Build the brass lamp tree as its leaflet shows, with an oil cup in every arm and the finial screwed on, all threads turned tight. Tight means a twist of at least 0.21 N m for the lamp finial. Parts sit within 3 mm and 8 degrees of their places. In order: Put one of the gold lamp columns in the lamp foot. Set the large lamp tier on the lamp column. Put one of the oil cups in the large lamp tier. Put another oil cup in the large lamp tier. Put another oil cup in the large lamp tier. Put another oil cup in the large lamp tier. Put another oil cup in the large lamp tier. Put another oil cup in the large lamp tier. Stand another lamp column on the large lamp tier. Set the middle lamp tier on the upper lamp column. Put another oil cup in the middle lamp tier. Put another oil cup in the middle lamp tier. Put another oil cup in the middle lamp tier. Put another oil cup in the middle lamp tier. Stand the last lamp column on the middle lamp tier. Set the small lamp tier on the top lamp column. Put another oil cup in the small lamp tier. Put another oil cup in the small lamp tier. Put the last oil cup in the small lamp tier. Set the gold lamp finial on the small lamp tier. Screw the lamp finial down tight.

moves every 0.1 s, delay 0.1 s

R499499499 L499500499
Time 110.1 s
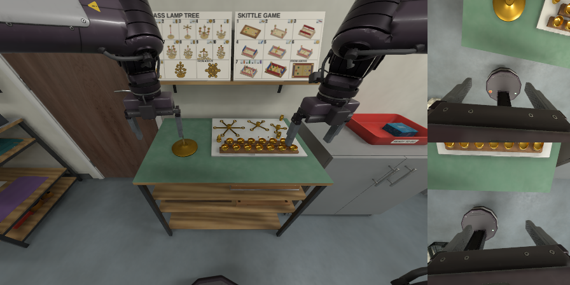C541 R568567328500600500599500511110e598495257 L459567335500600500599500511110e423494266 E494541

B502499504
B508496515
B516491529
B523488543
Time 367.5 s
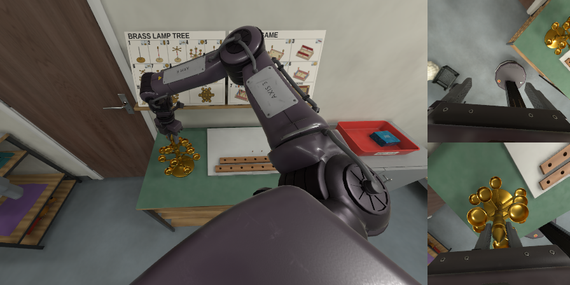C550 R453629360500600500588500453029e518529336 L399565264500600500578500563110e406493188 E461550

hold
R502499499500514500500
R502499499500536500500
R501499499500550500500
R501499499500554501500
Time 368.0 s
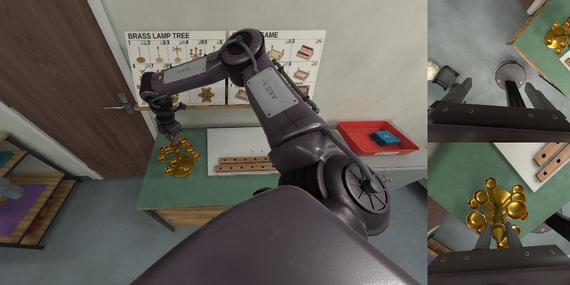C550 R453629360500600500573500432029e519531337 L399565264500600500578500563110e406493188 E461550

R501499499500553501500
R501499499500553500500
R501499500500554500500e498509501
R501499500500554500500e498504500
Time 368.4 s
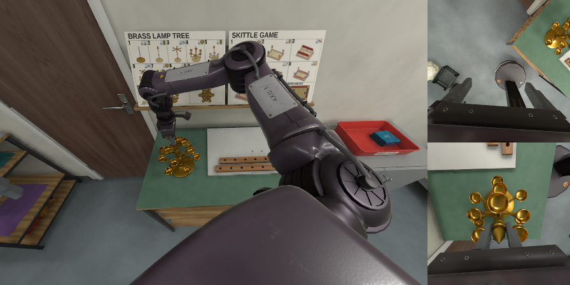C550 R453629360500600500500500400029e521537339 L399565264500600500578500563110e406493188 E461550

R501499500500553500500e497501499
R501499500500553500500e497501499
R501499500500554500500e497500499
R501499501500554500500
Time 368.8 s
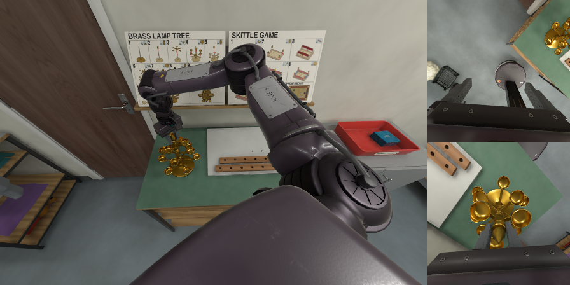C550 R453629360500600500427500432029e521538339 L399565264500600500578500563110e406493188 E461550

R501499501500553500500e497500499
R502499501500554500500e498499499
R502499501501554500500e498499499
R502499501501553500500e497501499
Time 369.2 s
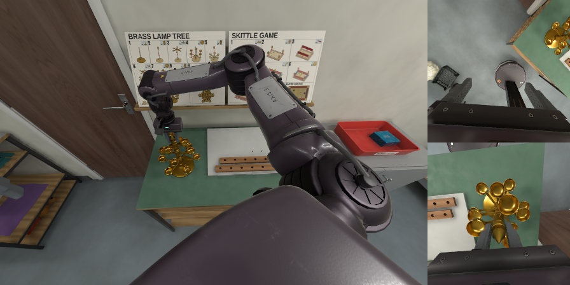C550 R453630360500600500400500507029e521538339 L399565264500600500578500563110e406493188 E461550

R502499501500553500500e497500499
R502499501500554500500e497500499
R503499501500554500500e497500499
R503499500500554500500e497500499
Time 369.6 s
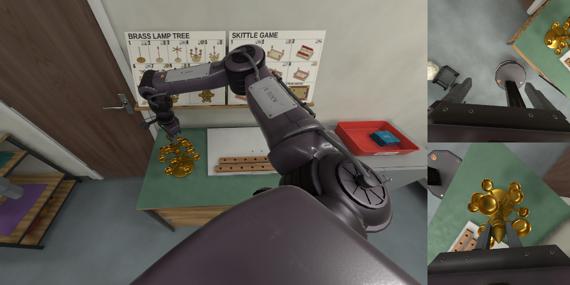C550 R453630360500600500438500578029e521538339 L399565264500600500578500563110e406493188 E461550

R503499500500554500500e496501499
R503499500500553500500e496500499
R503499500500553500500e496500499
R503499500500554500500e496500499
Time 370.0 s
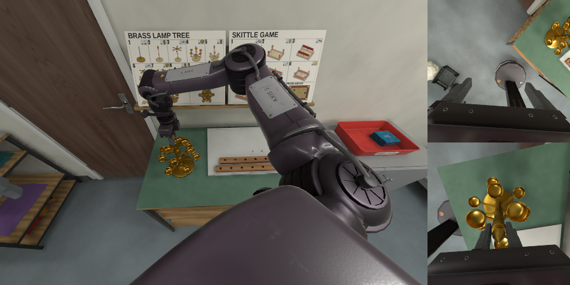C550 R453629360500600500525500597029e521537339 L399565264500600500578500563110e406493188 E461550

R503499499500554500500
R503499499500553500500
R503499499500553500500e499510501
R503499499500553500500
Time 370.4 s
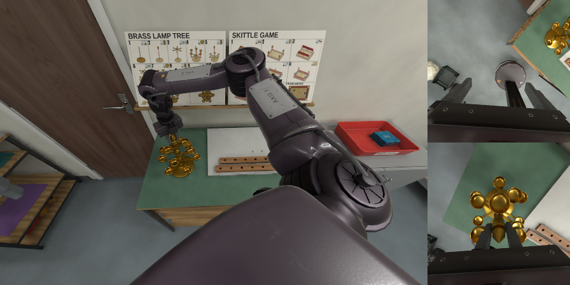C550 R453630360500600500588500548029e522541339 L399565264500600500578500563110e406493187 E461550

R502499499500540500500
R502499499500518500500
hold
hold
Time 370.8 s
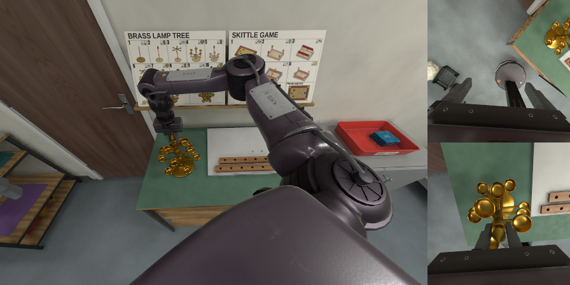C550 R453629360500600500600500503029e522543340 L399565264500600500578500563110e406493188 E461550

R502499499500499500510
hold
hold
hold
hold
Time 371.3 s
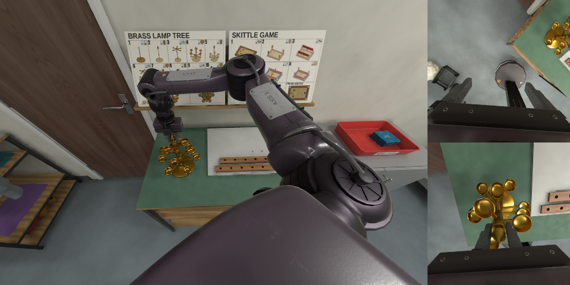C550 R453630360500600500600500504033e522543340 L399565264500600500578500563110e406493188 E461550

hold
R501499499500495500500
R501499499500475500500
R501499499500456500500e496492498
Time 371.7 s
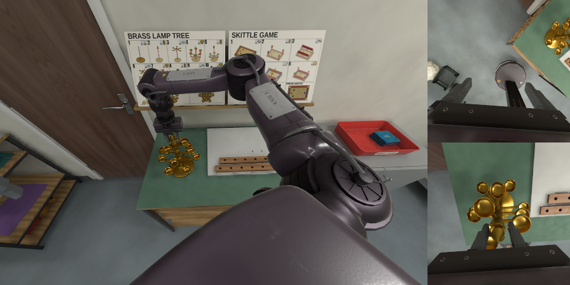C550 R453629360500600500599500512039e522543340 L399565264500600500578500563110e406493188 E461550

R501499499500448500500
R501499499500446500500e494487496
R501500499500446500500
R501499499500447500500
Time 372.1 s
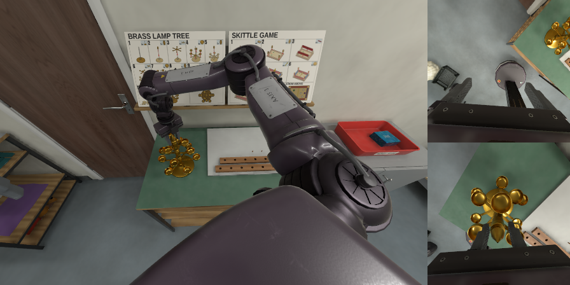C550 R453630360500600500561500579039e521538339 L399565264500600500578500563110e406493188 E461550

R501499499500447500500
R501499499500447500500e493488495
R501499499500446500500
R501499499500446500500e495495497
